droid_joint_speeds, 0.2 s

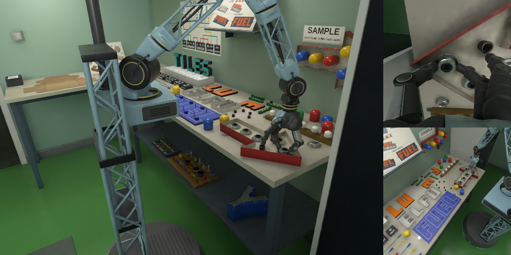R joints 36 44 9 112 -15 24 -116, 588 -290 53, 0 0 -100, -17 99 0, 41, tips 0 -33 175, 30 95 176, 0 31 178, -30 95 176. Torso joints 700. Camera -162 -1074 630, 34 84 -42, 92 -39 -4

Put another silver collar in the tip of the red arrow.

[0.00, 0.01, 0.00, 0.00, 0.00, -0.01, 0.00, 0.83, 0.000, 0.000, 0.000, 0.000, 0.000, 0.000, 0.000, 0.000, 0.000, 0.000, 0.000, 0.000, 0.000]
